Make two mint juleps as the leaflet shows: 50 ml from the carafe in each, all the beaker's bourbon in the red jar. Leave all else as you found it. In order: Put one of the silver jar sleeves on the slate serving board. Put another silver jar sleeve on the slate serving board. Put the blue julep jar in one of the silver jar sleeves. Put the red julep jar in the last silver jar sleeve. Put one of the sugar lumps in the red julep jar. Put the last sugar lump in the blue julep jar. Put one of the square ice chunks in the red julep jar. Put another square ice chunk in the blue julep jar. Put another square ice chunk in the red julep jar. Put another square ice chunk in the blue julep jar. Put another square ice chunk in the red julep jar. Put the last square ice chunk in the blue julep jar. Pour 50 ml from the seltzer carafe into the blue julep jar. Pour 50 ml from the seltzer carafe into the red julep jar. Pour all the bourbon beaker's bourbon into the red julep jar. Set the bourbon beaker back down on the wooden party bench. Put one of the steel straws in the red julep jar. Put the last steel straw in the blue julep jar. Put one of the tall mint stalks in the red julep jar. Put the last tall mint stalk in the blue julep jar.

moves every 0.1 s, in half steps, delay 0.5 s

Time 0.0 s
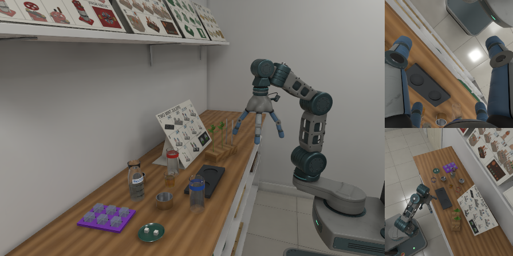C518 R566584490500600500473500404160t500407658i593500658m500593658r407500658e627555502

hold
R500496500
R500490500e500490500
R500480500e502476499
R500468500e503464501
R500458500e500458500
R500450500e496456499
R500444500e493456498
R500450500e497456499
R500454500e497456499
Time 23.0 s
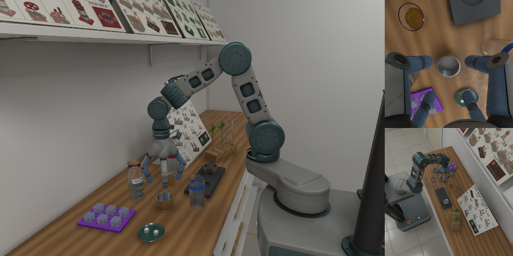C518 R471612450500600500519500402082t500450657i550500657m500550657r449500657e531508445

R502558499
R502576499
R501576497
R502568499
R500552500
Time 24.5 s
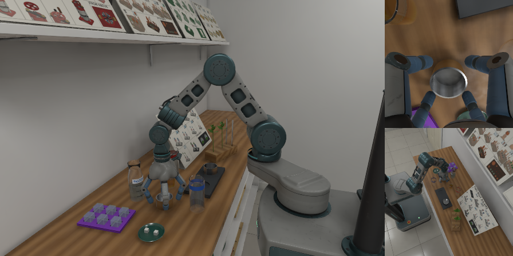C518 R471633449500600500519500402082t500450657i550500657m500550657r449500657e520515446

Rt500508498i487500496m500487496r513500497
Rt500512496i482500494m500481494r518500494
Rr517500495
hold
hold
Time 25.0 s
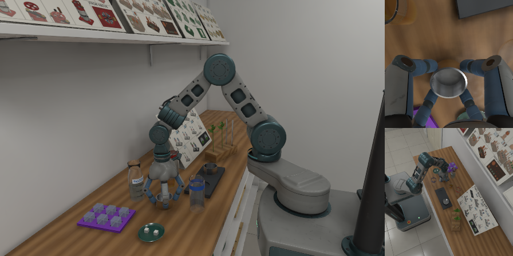C518 R471633449500600500519500402062t500459657i540500657m500540657r459500657e520515446

R500478500
R503454503
R515442520
R529440538
R543440556
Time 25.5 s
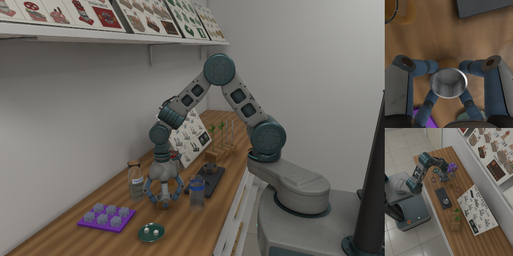C518 R471633449500600500519500402058t500461657i538500657m500538657r461500657e520515446

R553444564
R564454569
R570464568
R581484563
R587504557
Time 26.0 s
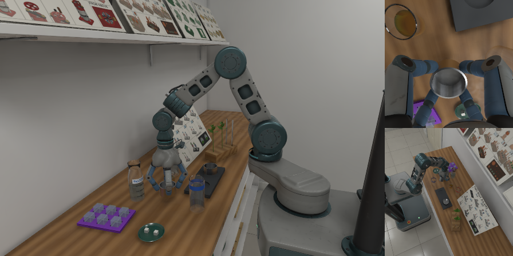C518 R477619456500600500519500402058t500461657i538500657m500538657r461500657e533509449

R584522545
R573534534
R547540519
R524540510
R508524503
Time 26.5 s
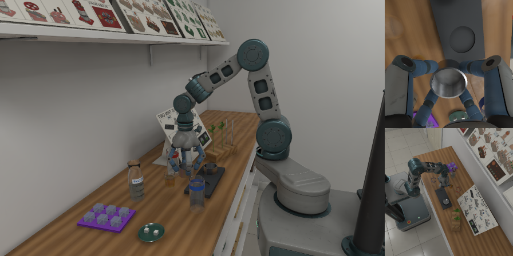C518 R496612473500600499519500402058t500461657i538500657m500538657r461500657e552505454

R503508501
hold
hold
hold
R497518499
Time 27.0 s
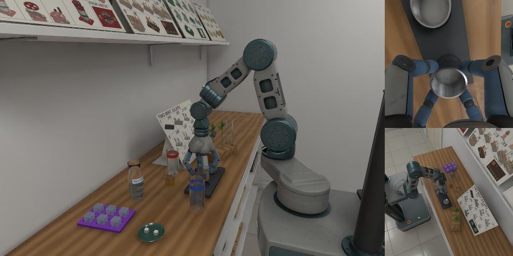C518 R507621478500600499519499402058t500461657i538500657m500538657r461500657e554505457

R497538499
R497544499
R500534500
R502518499
hold
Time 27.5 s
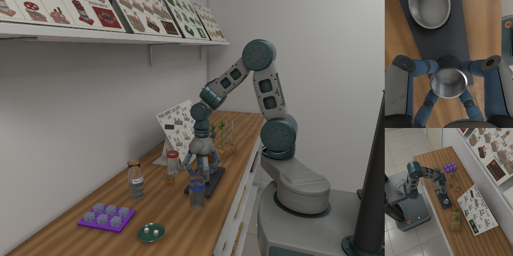C518 R507624478500600500519500402058t500461657i538500657m500538657r461500657e553506457

hold
Rt500507498i488500496m500487496r512500496
Rt500502499i496500499m500496499r504500499
Rt500499500i501500500m500501500r499500500
Rt500497500i503500500m500503500r497500500
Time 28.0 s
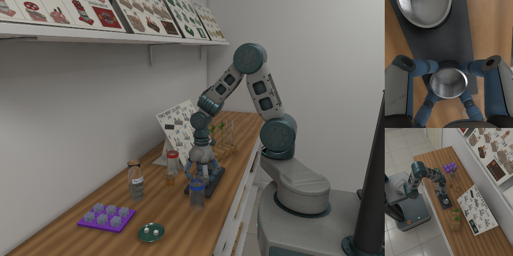C518 R507630478500600500519500402058t500461657i538500657m500538657r461500657e548508459

Rt500495500i505500500m500505500r495500500
Rt500493500i508500500m500508500r493500500
Rt500495501
Rr497500501
R500496500
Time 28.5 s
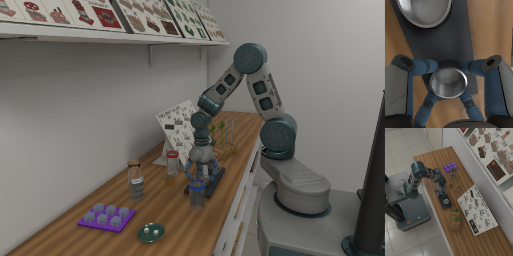C518 R507630478500600500519500402062t500459657i540500657m500540657r459500657e548508459

R500472500
R498450501i500500501
R500460500
hold
R500500500
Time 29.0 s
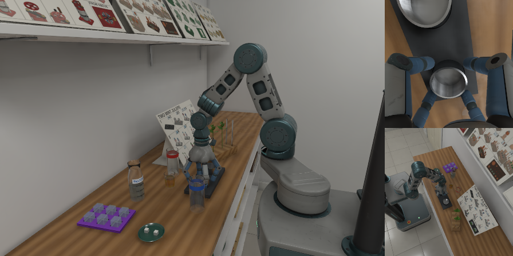C518 R507630478500600500519500402076t500453658i547500657m500548657r453500657e548508459

hold
hold
R499478498t500499500i501500500r499500500
R499454494
R498436479498500496500
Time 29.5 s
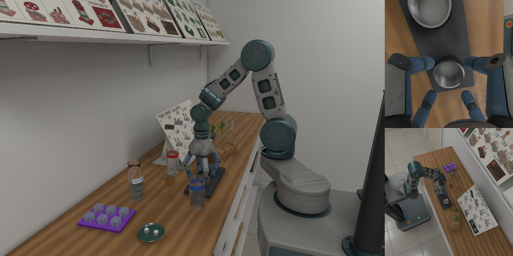C518 R507623478500600500519500402076t500453658i547500658m500548657r453500658e553506457

R497430462498500494500t500499500
R493428447497500493500
R492430434497500493500
R485442424496500491500
R482454416496500491500
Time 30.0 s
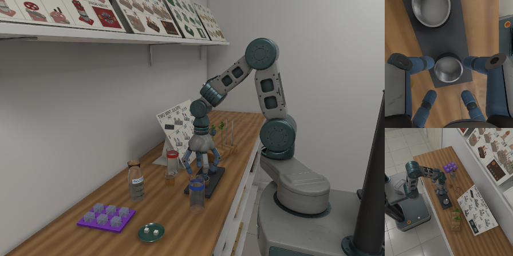C518 R507615476501600499519499402077t500452658i548500658m500548657r452500658e558504454

R478466412496500491500e490498491
R479476414495500493500
R484482431495500493500
R487486449
R493492473
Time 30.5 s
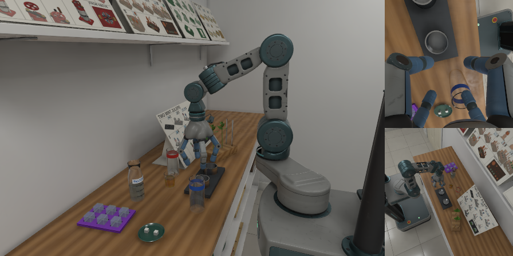C518 R504598459507600497518496402077t500452658i548500658m500548657r452500658e564502447

R498498490
hold
hold
R504530498
R507560497
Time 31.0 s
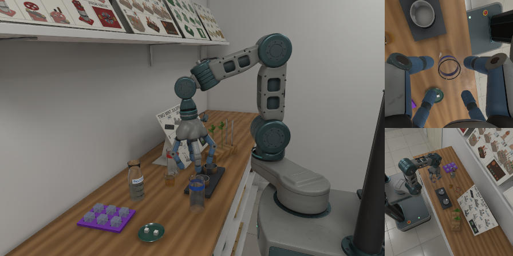C518 R500593443511599496518494402077t500452658i548500658m500548657r452500658e560502445

R507578497
R504580498
R502572499
R500556500
R502532499
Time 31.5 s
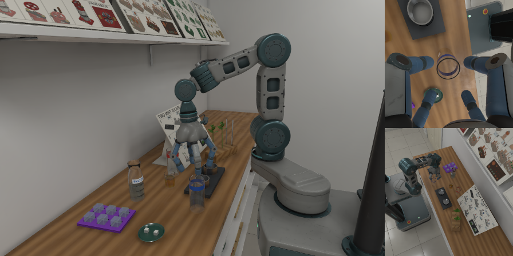C518 R501600442511599495518493402077t500452658i548500658m500548657r452500658e558502446

hold
hold
hold
hold
Rt500512500i488500500m500489501r512500500
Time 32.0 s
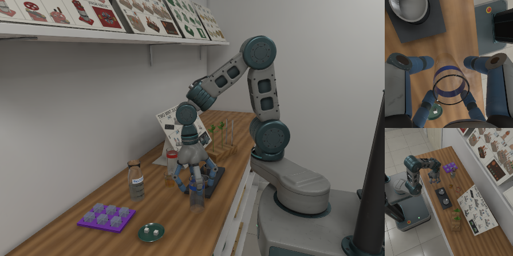C518 R501616442511599495518493402077t500452658i548500658m500548657r452500658e548504446

hold
Rt500512500i487500500m500489501r512500500
Rt500508500i489500500m500488500r511500500
Rt500505499i493500498m500493498r507500498
Rt500509497i486500495m500487495r514500495
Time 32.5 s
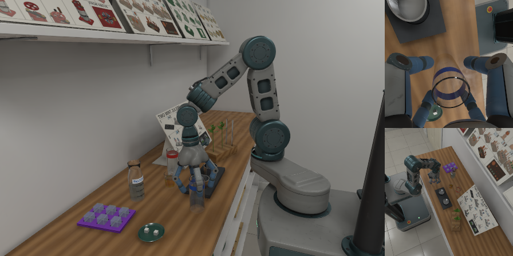C518 R502616442511599495518493402074t500454658i547500658m500546657r454500658e549504445

Rt500515493i478500490m500479490r523500490
Ri478500490m500478490r523500490
Rm500479491
hold
hold
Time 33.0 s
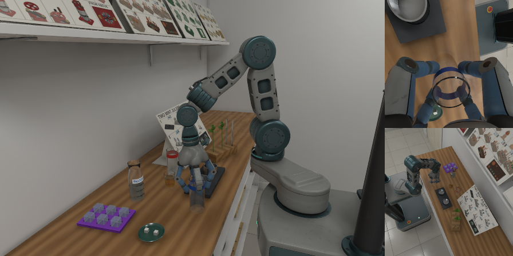C518 R502616442511599495518493402051t500465658i535500658m500535658r464500658e549504445

R498474501
R500450504500502500500
R507440521500508500500
R513444542500516500500
R520450568500522500500
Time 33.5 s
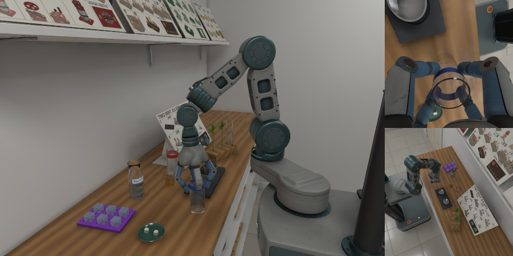C518 R502616442511599495518493402050t500466656i534500657m500535657r465500657e549504445

R527456584500526500500
R529462594500528500500
R528466597500528500500
R528468597500528500500
R529470599502528499500
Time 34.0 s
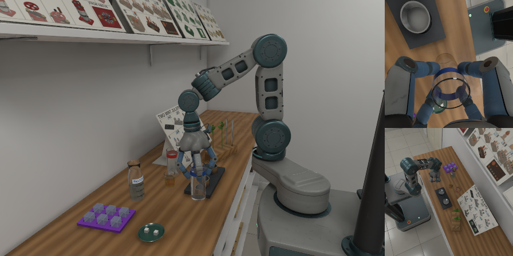C518 R504603450510599494508493401050t500466656i534500657m500535657r465500657e560502447

R527476599502528499500
R525482600502528499500
R521488602500528500500
R519496601501528502500
R514512590503526501500
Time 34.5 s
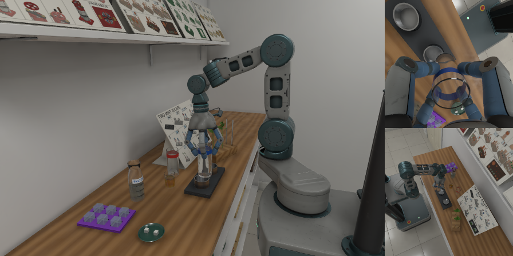C518 R512593475507599491483493402050t500466656i534500657m500535657r465500657e567502451

R512526573502522499500
R506536545502516499500
R502538521503510501500
R500524504503506501500
hold
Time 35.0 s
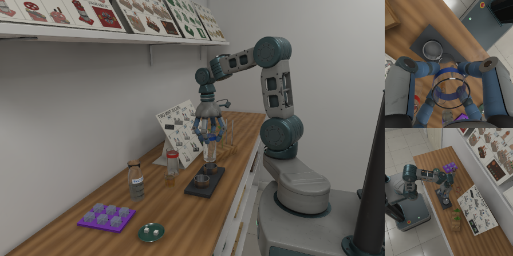C518 R517592501504599490459492409050t500466656i534500657m500535657r465500657e564504460

hold
hold
hold
R499522498
R498542496
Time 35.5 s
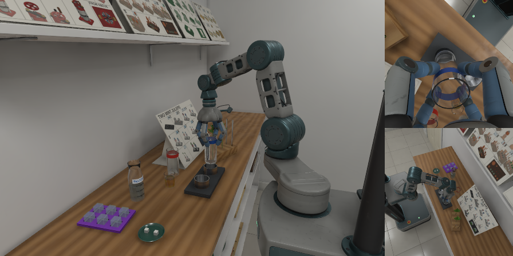C518 R518599507504599490451493413050t500466656i534500657m500535657r465500657e561506465

R501546497
R502540499
R500536500t500513496i479499492m499479492r523499490
R499532498
R499520498
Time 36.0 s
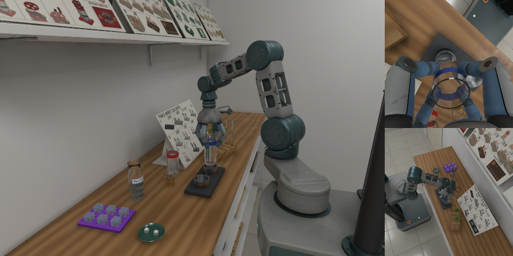C518 R518603507504599490451493413050t500466656i534500657m500535657r465500657e560506466

hold
hold
hold
Rt500507498i489499497m500489497r512499496
Rt500499500i499500500m500500501r499500500
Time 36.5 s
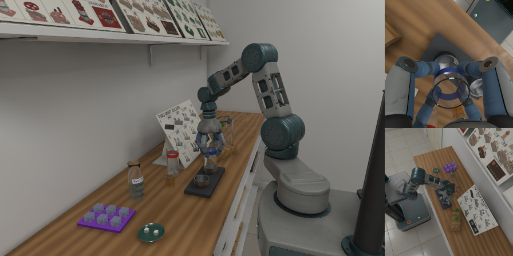C518 R518612507504599490451493413050t500466657i534500657m500534657r465500657e557508469

Rt500498500i502500500m500502500r498500500
Rt500496500i504500500m500504500r496500500
Rt500493500i508500500m500508499r493500500
Rt500492501i508500500m500508500r492500500
Rt500495500i506500500m500505500r495500500
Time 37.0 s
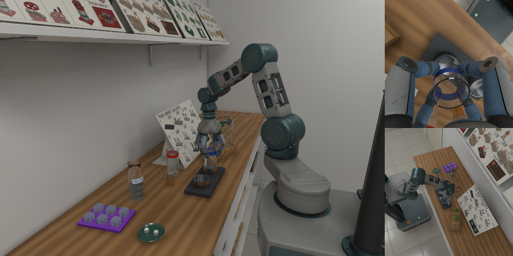C518 R518612507504599490451493413052t500464657i535500657m500536658r464500657e557508469

Rt500498500
R500486500
R500460500e518494492
R500438500e524490485
R500430500
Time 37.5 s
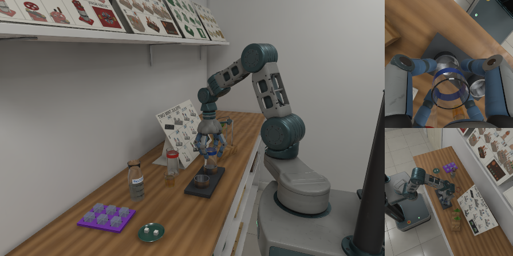C518 R518612507504599490451493413068t500456657i543500657m500543657r456500658e557508469

R498444501
R498472501
hold
hold
hold
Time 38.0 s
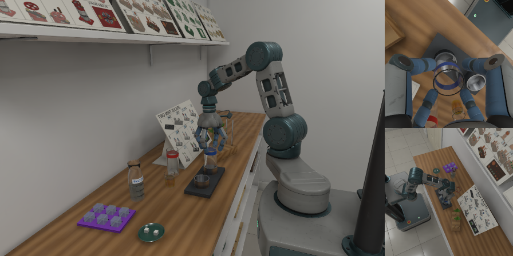C518 R518601507503599491451493413068t500456657i544500657m500544657r456500657e561506466

R500478500t500495500i504500500m500505500r496500500
R494456501
R473452503503500501500r496500500
R449466507
R421482509505500502500
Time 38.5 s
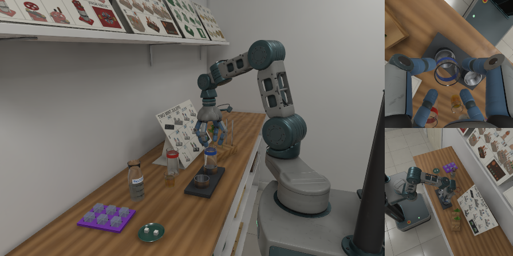C518 R518598507504599490451493413068t500456657i544500657m500544657r456500657e562506465

R406496509505500502500
R398506506507500501500
R395514503507500501500
R396520501508500503500
R402520500506500504500
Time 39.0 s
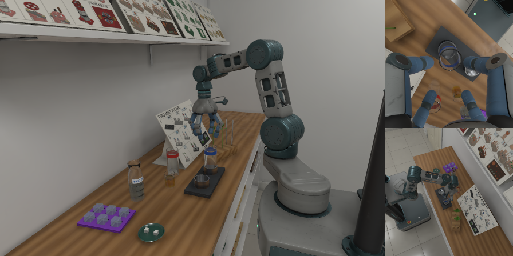C518 R508589508503600492451495413078t500451657i548500657m500548657r452500657e557506465

R421516499506500504500
R441510499
R470504500503500503500
hold
R500500500
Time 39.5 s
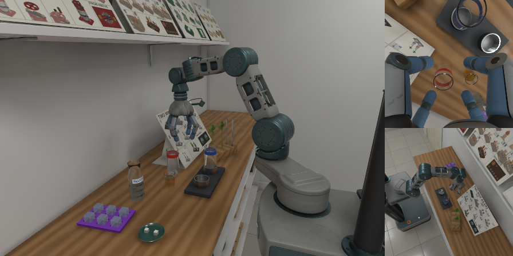C518 R482592510501600497451498413078t500451657i548500657m500548657r452500657e537513469

hold
hold
R502530499
R504560498
R502578499
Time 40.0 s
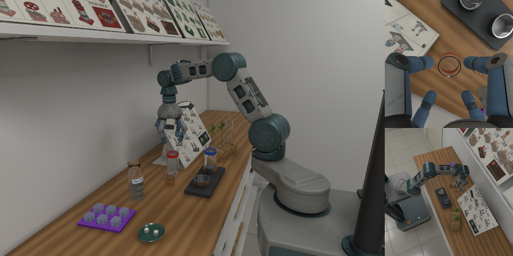C518 R474594510500600500451500413078t500451657i548500657m500548657r452500657e532515469

R502578499
R502572499
R502558499
R500532500
hold
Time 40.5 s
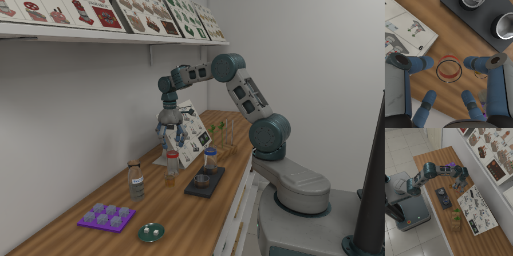C518 R474604509500600499451500413078t500451657i548500657m500548657r452500657e530517470

R500500500
hold
hold
Rt500511500i488500500m500488500r512500500
hold
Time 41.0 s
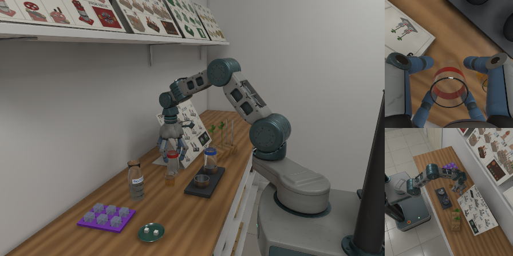C518 R474616509500600500451500413078t500451657i548500657m500548657r452500657e528520472

Rt500511500i488500500m500488500r512500500
Rt500511500i489500500m500489500r511500500
Rt500503499i495500498m500495498r506500498
Rt500506497i487500495m500488495r512500495
Rt500511495i479500491m500479491r520500491
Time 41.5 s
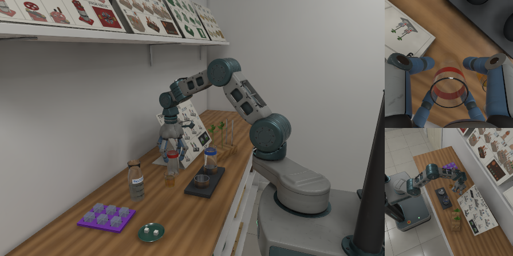C518 R474616509500600500451500413059t500461657i539500657m500539657r461500658e528520472

Rt500513495i478500491m500478491r521500491
Rm500479492
hold
hold
R502474499
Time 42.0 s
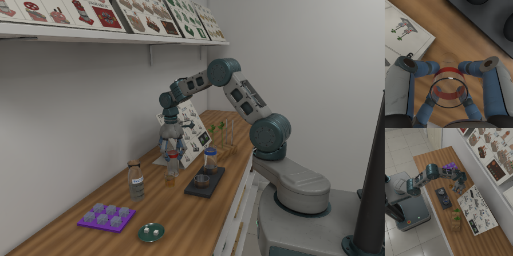C518 R474616509500600500451500413050t500465656i535500657m500535657r466500657e528520472

R503450497500504500500
R516438487500512500500
R532440473500518500500
R551444457500524500500e562462467
R564448445499526498500
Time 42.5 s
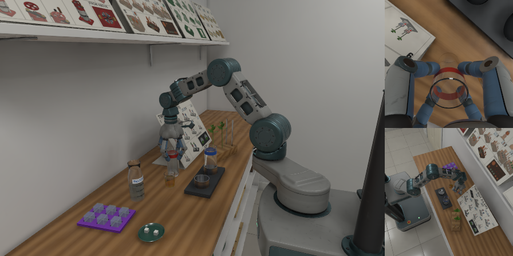C518 R474615509500600500451500413050t500465656i535500657m500534657r466500657e528519472

R569450436499528498500
R566454431497530499500
R567466428497530499500
R572480430497528499500
R569500436497526499500
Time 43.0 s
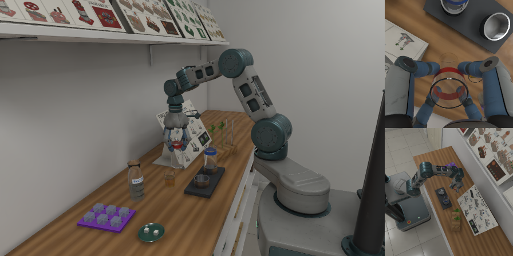C518 R484600501500600500437500422050t500465656i535500657m500534657r466500657e541510464

R560518446497524499500
R539532464497518499500
R521534482499510498500
R507522495499504498500
R501508497
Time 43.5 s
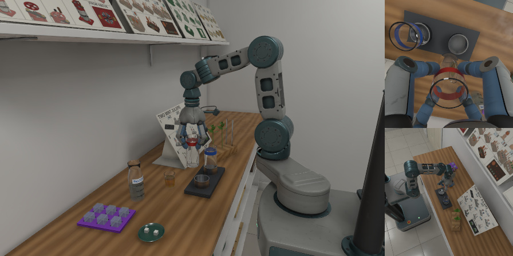C518 R502593483499600500419499441050t500465656i535500657m500534657r466500657e562503451

hold
R500498500
hold
R500510500
R500532500
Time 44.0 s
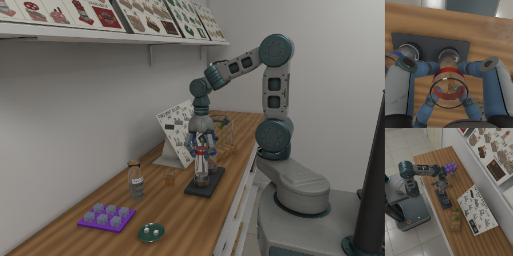C518 R507599478500600500414499449050t500465656i535500657m500534657r466500657e565502449

R500544500498500501500
R500542500
R500536500
R502534499
R500526500
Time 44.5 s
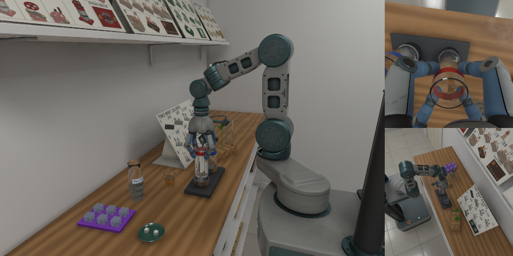C518 R507602478500600499414499449050t500465656i535500657m500534657r466500657e564502450

R500512500
R500502500
hold
hold
Rt500506498i489500496m500489496r510500496
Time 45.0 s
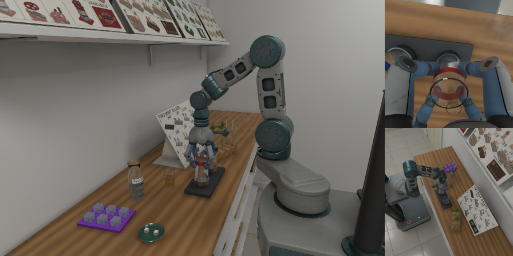C518 R507612478499600499414499449050t500465656i535500657m500534657r466500657e559503453

Rt500499500i501500500m500499500r501500500
Rt500498500i502500500m500502500r498500500
Rt500496500i504500500m500504500r496500500
Rt500493500i507500500m500507500r492500500
Rt500493501i507500500m500508500r492500500
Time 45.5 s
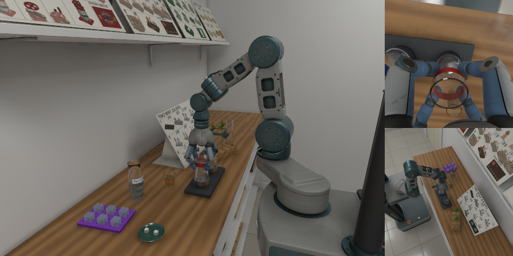C518 R507612478499600499414499449050t500465656i535500657m500534657r466500657e558503453

Rm500506500
Rt500498501
R500488500
R500462500
R500442500
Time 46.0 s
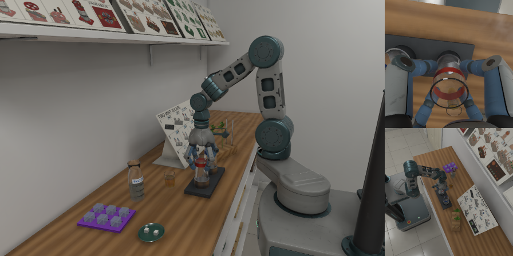C518 R507612478499600499414499449064t500458656i542500657m500541657r459500657e558503453

R500434500
R500448500
R500474500
hold
hold
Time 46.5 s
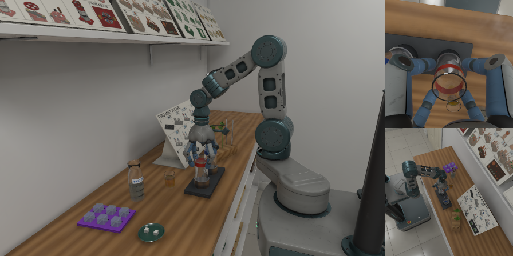C518 R507605478499600499414499449069t500456657i544500657m500544657r456500657e562503451

R499480498t500505500i495500500m500495500r505500500
R497462493t500511500i489500500m500489500r511500500
R486462473500502500500t500512500i489500500
R474474448t500512500i489500500m500489500r511500500
R460488426502502499500t500512500i489500500m500489500r511500500
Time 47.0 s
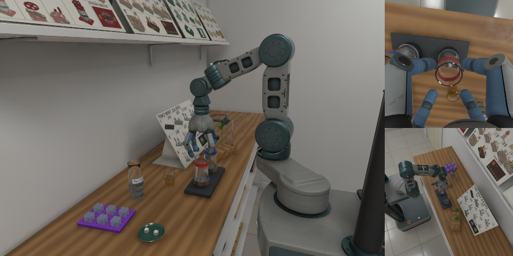C518 R507599478499600499414499449069t500456657i544500657m500544657r456500657e565502449

R453502409502504499500t500511500i489500500m500489500r510500500
R449516404t500505500i490500500m500490500r510500500e463498494
R447524405497502499500t500504500i496500500m500496500r504500500e452498494
R447532410498504501500i496500500m500496500r504500500e441500490
R445540410500504500500t500503499i498500499m500498499r502500499
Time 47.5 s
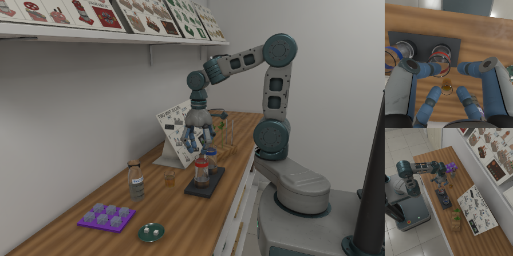C518 R502591468499600499413499450040t500472657i531500657m500531657r469500657e566502445

R446546414t500507497i490500496m500490496r509500496
R447550416498502501500t500502499i497500499m500497499r502500499
R450550417498504501500t500505498i492500497m500492497r508500497
R451548414t500507496i488500494m500489494r512500494
R452546412501504502500t500498501i502500501m500502501r497500501
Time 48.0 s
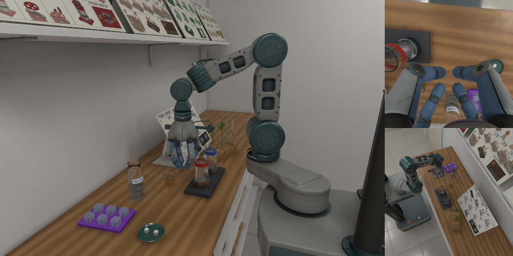C518 R488598444500600500412500453023t500480657i521500657m500522657r478500657e553502442

R453542416t500494503i507500504m500507504r494500504
R463532429r492500505
R473522446498502501500
R486510471
hold
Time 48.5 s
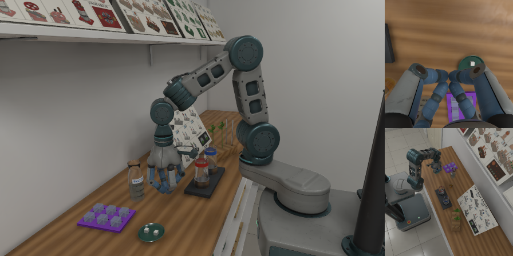C518 R474611422501600500410501456006t500487654i511500653m500512653r488500652e532504433

Ri501500500
hold
R500500500
R500514500
R500538500
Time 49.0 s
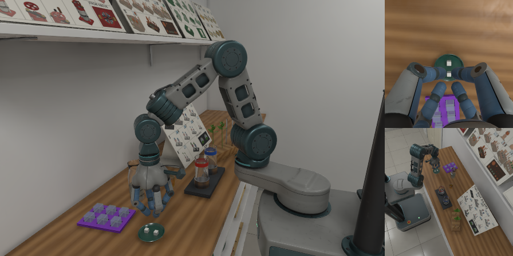C518 R468616410500600500410500457021t500480657i520500658m500520657r480500657e522507426

R500560500
R498574501
R500572500
R500558500
R500536500
